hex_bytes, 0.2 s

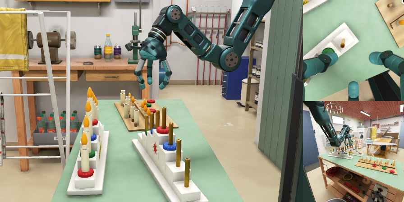R 2 249 1186, -4 100 9, 78 -2 62, 57, tips 0 -37 153, 32 18 152, -32 19 152. Base. Camera 479, 0 25 97, 100 -1 0

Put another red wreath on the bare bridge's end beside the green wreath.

9F19737F17DB7EE94A9D2800800800800800800800800800800800800
